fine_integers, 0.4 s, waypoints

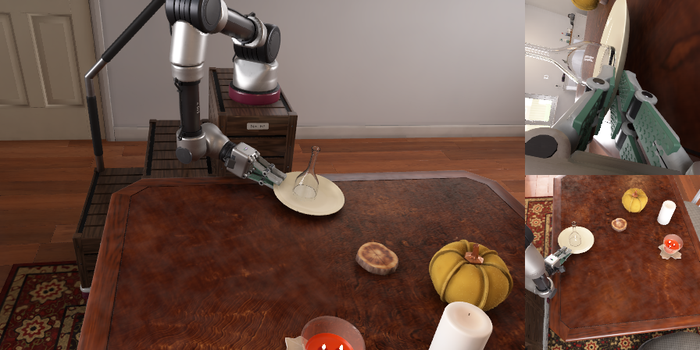R 268 -498 31, 79 -56 -25, -21 15 -97, 8. Camera 14 -1547 695, 17 84 -52, 99 -16 7
26850,-49784,3112,-9741,18867,-14565,817

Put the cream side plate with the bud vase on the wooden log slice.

26955,-49869,3943,-9129,17862,-15446,37
